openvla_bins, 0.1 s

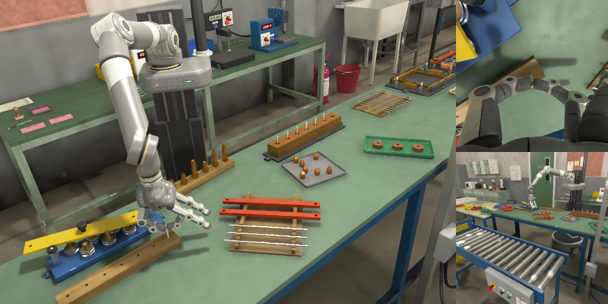R -184 230 1114, 15 85 50, 99 -17 0, 2, tips 0 -14 159, 30 124 157, 0 11 161, -30 124 157. Base. Camera 801, -9 -86 -50

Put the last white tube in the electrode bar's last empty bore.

128 128 128 128 128 128 0 128 130 127 128 128 128 128 125 127 128 128 128 128 128 128
